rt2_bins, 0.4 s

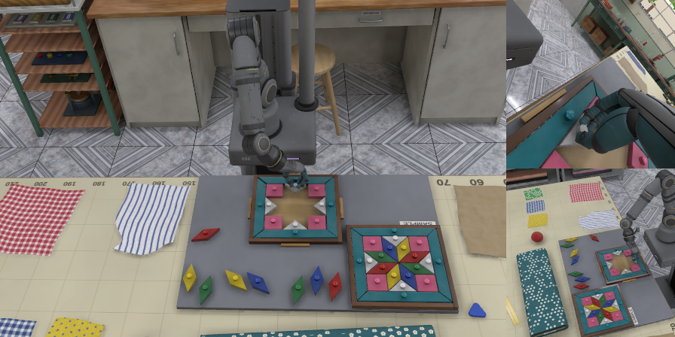R 329 122 43, 0 1 -100, -10 100 1, 8, tips 13 29 104, 20 51 105, 6 49 106. Base. Camera 1477 152 1270, -70 -9 -71, -6 100 -7

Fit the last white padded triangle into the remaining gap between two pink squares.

0 127 128 127 128 128 128 222 128 124 129 128 131 128 128 131 128 128 128 128
